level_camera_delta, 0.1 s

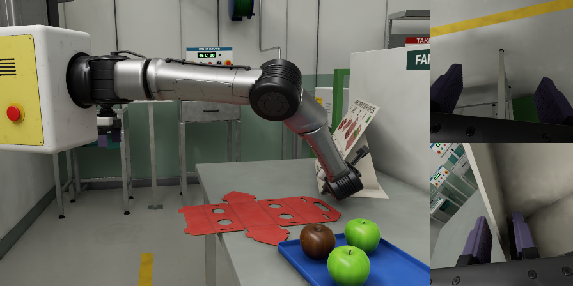R 346 294 1072, 15 12 98, 84 50 -19, 30. L -426 257 1469, 0 100 0, 23 0 97, 94. Base. Camera 1209, 0 18 98, 100 2 0

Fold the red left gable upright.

R501501506500500500500 L500500500 B500500500
